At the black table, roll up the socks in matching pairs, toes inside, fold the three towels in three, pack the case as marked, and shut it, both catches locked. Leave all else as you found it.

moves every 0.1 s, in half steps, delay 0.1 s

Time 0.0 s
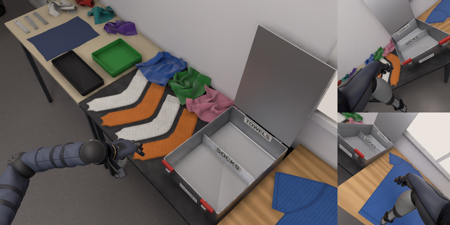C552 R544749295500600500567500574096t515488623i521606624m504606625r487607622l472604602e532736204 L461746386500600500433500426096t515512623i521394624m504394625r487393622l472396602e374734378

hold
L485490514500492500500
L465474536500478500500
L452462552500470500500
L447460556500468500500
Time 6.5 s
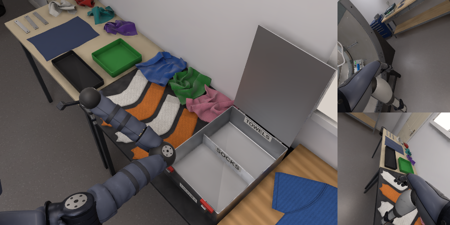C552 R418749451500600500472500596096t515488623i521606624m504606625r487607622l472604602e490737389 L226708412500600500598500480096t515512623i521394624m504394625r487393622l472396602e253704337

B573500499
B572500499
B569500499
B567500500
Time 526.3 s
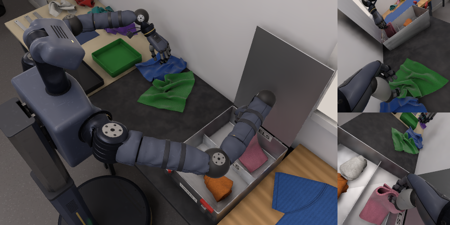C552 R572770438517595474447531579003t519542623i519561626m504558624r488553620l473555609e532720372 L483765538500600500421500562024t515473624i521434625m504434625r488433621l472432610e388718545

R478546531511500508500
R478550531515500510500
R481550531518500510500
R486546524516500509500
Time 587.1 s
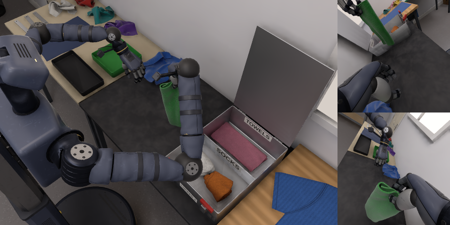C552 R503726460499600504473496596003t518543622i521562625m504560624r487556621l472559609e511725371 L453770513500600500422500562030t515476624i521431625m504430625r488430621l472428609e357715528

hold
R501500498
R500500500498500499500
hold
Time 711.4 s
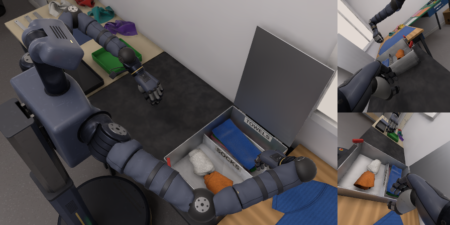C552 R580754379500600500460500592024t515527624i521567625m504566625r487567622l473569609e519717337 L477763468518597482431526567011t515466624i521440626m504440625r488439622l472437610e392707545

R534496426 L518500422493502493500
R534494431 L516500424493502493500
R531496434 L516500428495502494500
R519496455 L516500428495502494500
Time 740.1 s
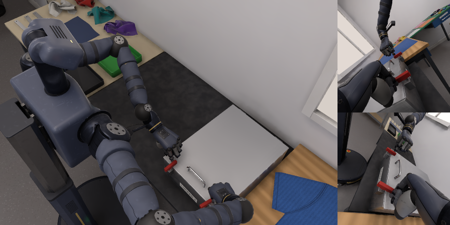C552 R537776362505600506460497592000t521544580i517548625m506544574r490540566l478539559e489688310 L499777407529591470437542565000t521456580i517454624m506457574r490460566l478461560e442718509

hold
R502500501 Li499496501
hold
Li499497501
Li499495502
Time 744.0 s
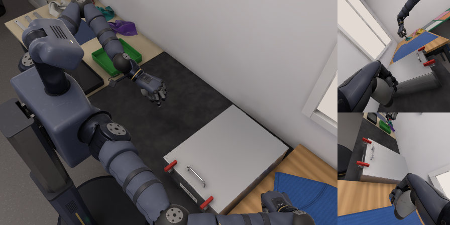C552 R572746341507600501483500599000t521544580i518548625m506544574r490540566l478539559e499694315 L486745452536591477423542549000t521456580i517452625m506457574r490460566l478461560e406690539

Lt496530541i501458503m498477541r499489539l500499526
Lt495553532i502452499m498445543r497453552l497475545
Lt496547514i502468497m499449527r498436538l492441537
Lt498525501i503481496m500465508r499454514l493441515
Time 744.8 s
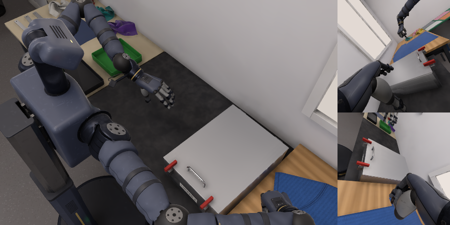C552 R572746341507600501483500599000t521544580i518548625m506544574r490540566l478539559e499694315 L486745452536591477424542549096t515511623i521396625m504395626r487398622l471398604e406690539

Rt500500508i499508502m500500504r500500501
Rt498493527i499522504m499503520r500498513l501498506
Rt496469542i499542503m498524542r499512541l500501527
Rt495447532i503550497m498555543r498544552l497526546
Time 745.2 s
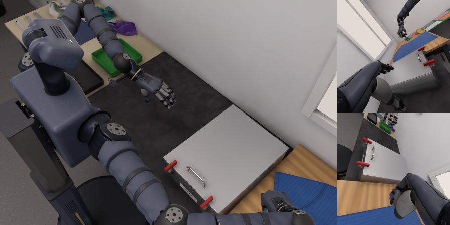C552 R572746341507600501483500599000t520544592i517555627m505543582r490539570l478538561e499694315 L486745452536591477423542549096t515512623i521396625m504394625r487394622l471396602e406690539

Rt496453514i504535496m499551527r498561538l493555538
Ri502518496m500532507r499547513l494558514
Rt500491498i502508498m500516500l498539495
Rt500497499r500512498l501514495
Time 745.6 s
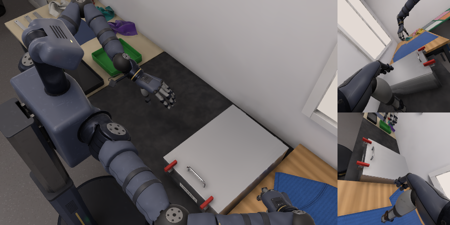C552 R572746341507600501483500599094t515491624i520601626m504598626r488595624l472587609e499694315 L486745452536591477423542549096t515512623i521396625m504394625r487394622l471396602e406690539

Rl501507496
Rl500503498
Rr500501499
hold
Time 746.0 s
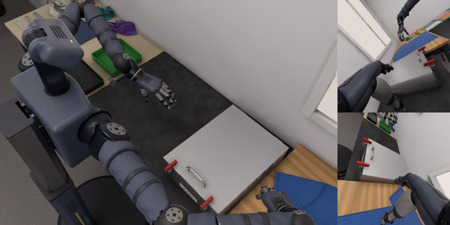C552 R572746341507600501483500599096t515488623i521604625m504606625r488607622l473602604e499694315 L486745452536591477423542549096t515512623i521396625m504394625r487394622l471396602e406690539

hold
hold
hold
hold
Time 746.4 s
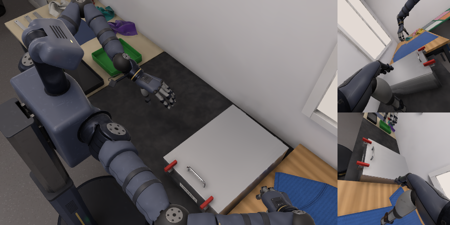C552 R572746341507600501483500599096t515488623i521604625m504606625r488607621l473601604e499694315 L486745452536591477423542549096t515512623i521396625m504394625r487394622l471396602e406690539

hold
hold
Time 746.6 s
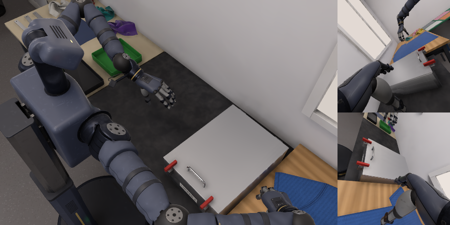C552 R572746341507600501483500599096t515488623i521604625m504606625r488607621l473601604e499694315 L486745452536591477423542549096t515512623i521396625m504394625r487394622l471396602e406690539

hold
hold
hold
hold
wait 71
done
